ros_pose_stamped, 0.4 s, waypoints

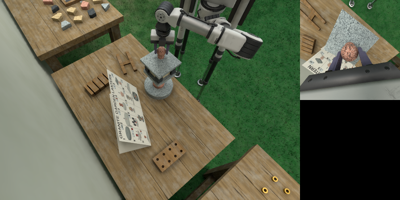R 531 -165 360, 1 0 -100, -32 95 0, 48. Base. Camera 1147 32 1042, -43 -18 -89, -39 92 0
pose: {position: {x: 0.5309, y: -0.1652, z: 0.3600}, orientation: {x: -0.160, y: 0.987, z: 0.001, w: 0.004}}
gripper: {position: 0.0481}
base: {forward: 0.0000, left: 0.0000, turn_left: 0.000}

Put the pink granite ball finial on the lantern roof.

pose: {position: {x: 0.5306, y: -0.1655, z: 0.3620}, orientation: {x: -0.160, y: 0.987, z: 0.001, w: 0.004}}
gripper: {position: 0.0776}
base: {forward: -0.0003, left: -0.0001, turn_left: 0.000}
